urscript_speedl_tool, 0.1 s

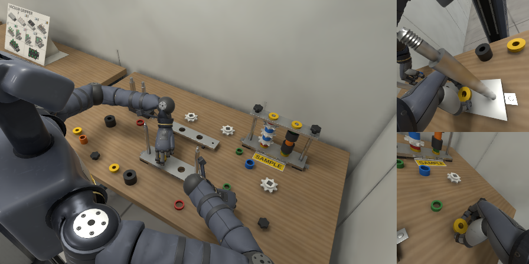R 124 824 488, 0 98 17, 100 0 -1, 22, tips 15 21 124, 15 72 125, 6 44 74, -10 40 66, -22 39 60. L -119 812 698, -1 100 0, 0 0 100, 31, tips 16 -22 124, 24 -68 125, 6 -68 125, -10 -43 56, -22 -42 51. Camera 849, 3 69 73, 100 -4 0

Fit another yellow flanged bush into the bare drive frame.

speedl(in_tool([0.004, 0.002, -0.001, 0.00, 0.00, 0.00]), a=5) # right
rq_move(241) # right
set_thumb([0.000, 0.039, -0.010]) # right
set_index([0.001, -0.038, -0.010]) # right
set_middle([0.000, 0.000, -0.010]) # right
set_ring([0.000, 0.000, -0.010]) # right
set_little([0.000, 0.000, 0.000]) # right
speedl(in_tool([0.000, 0.000, 0.000, 0.00, 0.00, 0.00]), a=5) # left
rq_move(213) # left
set_thumb([0.000, 0.000, 0.000]) # left
set_index([0.000, 0.000, 0.000]) # left
set_middle([0.000, 0.000, 0.000]) # left
set_ring([0.000, 0.000, 0.000]) # left
set_little([0.000, 0.000, 0.000]) # left
